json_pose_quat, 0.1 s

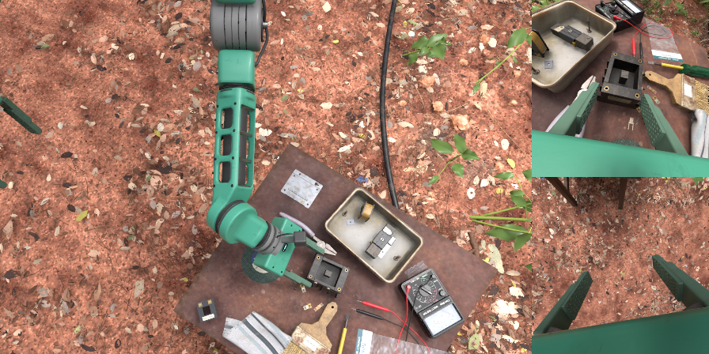R 215 -240 295, 24 14 -96, 82 -55 12, 104. L 538 238 38, 52 59 -62, 75 -66 0, 68. Base. Camera 597 112 943, -31 9 -95, 29 96 0
{"right": {"position": [0.215, -0.240, 0.295], "rotation": [0.005, -0.870, -0.473, -0.139], "gripper": 0.104}, "left": {"position": [0.538, 0.238, 0.038], "rotation": [0.178, -0.820, -0.372, -0.397], "gripper": 0.068}, "base": [0.000, 0.000, 0.000]}

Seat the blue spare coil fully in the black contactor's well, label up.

{"left": {"position": [0.538, 0.238, 0.041]}}
